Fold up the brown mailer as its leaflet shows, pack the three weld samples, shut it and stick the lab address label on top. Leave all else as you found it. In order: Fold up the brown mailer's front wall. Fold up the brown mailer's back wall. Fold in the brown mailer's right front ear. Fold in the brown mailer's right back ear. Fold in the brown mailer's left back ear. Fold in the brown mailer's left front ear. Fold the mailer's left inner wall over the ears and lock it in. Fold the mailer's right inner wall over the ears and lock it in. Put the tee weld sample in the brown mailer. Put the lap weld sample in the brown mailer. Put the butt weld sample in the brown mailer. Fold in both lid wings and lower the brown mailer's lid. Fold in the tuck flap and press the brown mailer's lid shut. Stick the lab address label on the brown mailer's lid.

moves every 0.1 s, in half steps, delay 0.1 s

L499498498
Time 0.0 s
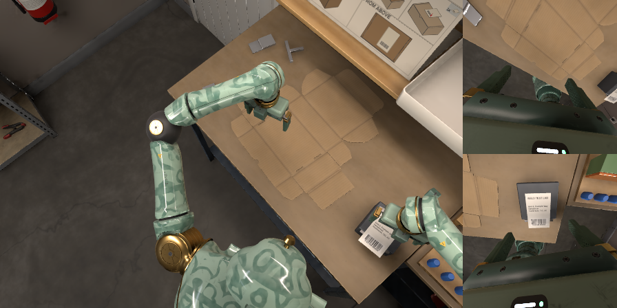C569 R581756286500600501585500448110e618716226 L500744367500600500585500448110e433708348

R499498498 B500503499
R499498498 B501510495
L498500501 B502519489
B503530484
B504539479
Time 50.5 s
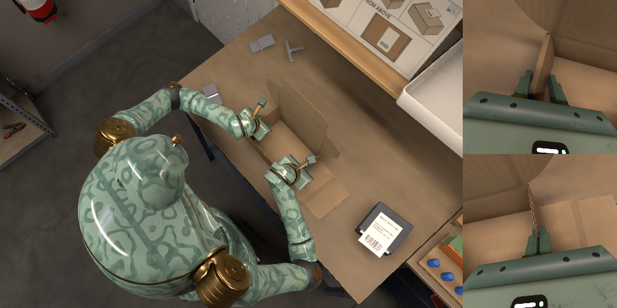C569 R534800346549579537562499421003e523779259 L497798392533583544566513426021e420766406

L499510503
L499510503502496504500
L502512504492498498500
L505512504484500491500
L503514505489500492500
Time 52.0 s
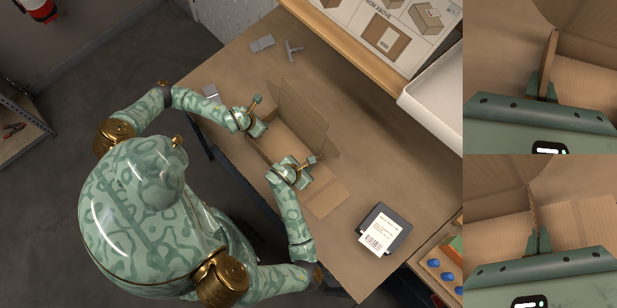C569 R534800346548579538562500421003e523779259 L497801391541585533563499422010e412766408

L501528506
L501534506
L502534508
L502534508
hold
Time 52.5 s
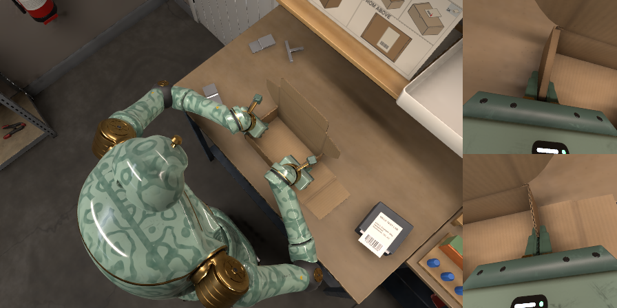C569 R534800346548579538562500421003e523779259 L497802391540586532563500422010e413767408

L502526508503498496510
L502512508503498496503
L502494508
L504476507504498495503
L504464507503500496521
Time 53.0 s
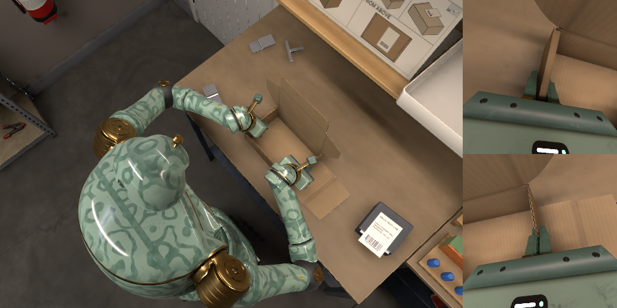C569 R534800346548579538562500422003e523779259 L497800392540586533564500423013e413766408

L501472502
hold
hold
hold
hold
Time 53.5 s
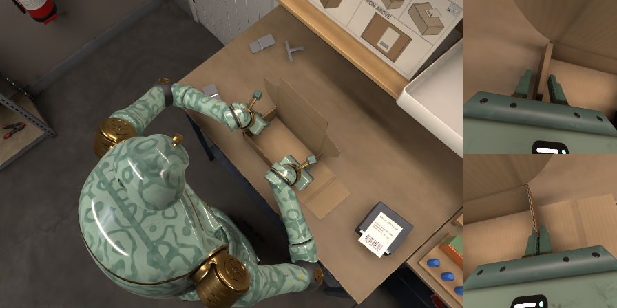C569 R534800346548579538563500422003e523779259 L497797392541585533563500423034e414765409

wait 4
L501502502
hold
hold
hold
R498514501500500500528 L500502500500500500474
hold
hold
L500500500500498500497
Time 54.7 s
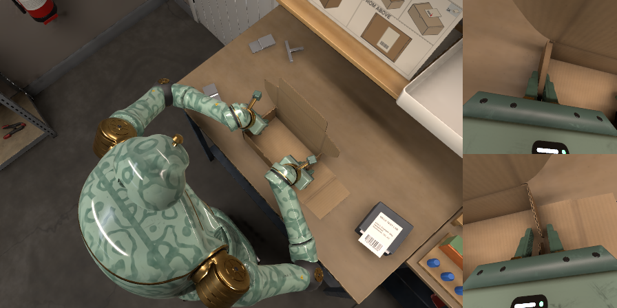C569 R534800346547580538563500422031e523779259 L497797392541585533563500423010e413765409

R497498499e505496497
R495478496503500496500
R492448493
R488418490
R487414489500500500496
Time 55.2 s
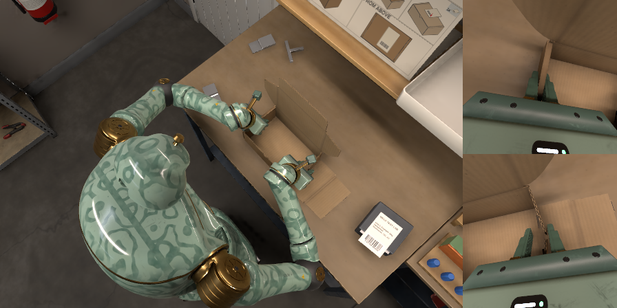C569 R533795346547579539563500423031e524778260 L497797392541585533564500423009e414765409

R491430487501500502500
R499454480503498505500
R505476472506496511500
R515494456510494519494
R524508435518490529500
